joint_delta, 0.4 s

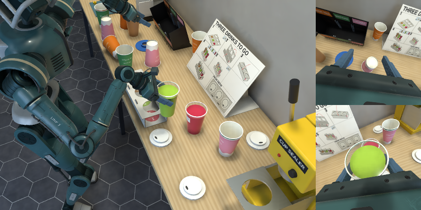R joints 48 27 -42 114 -158 87 40, 567 -114 1065, 77 14 -62, 18 -98 1, 83. L joints 72 91 -66 137 -134 78 75, 433 402 1102, 70 32 -64, 42 -91 1, 84. Torso joints 436. Base. Camera 578 -1022 1927, -4 70 -71, 100 5 0

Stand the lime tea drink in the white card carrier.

R554454368565495541601493 L499501499501499499501500 T501
